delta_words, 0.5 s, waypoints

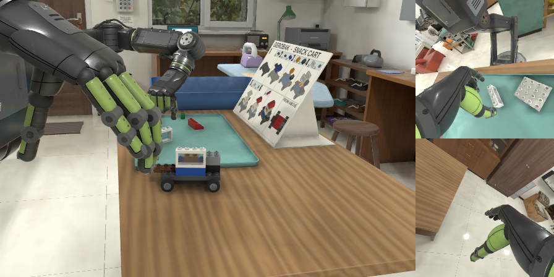R -111 134 365, 1 100 0, 100 -1 -4, 96, tips 15 -12 123, 21 106 124, 4 106 125, -13 107 122, -28 104 102. L -123 304 1109, 1 100 0, 68 0 74, 51, tips 15 -2 124, 15 -92 125, 6 -44 74, -10 -40 66, -21 -39 60. Base. Camera 1180, 1 31 95, 100 -2 0

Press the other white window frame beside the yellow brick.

R right 0t500500500 L down 39 open 1t500501500i500500500m500500500r500500499l500500500 B500500500
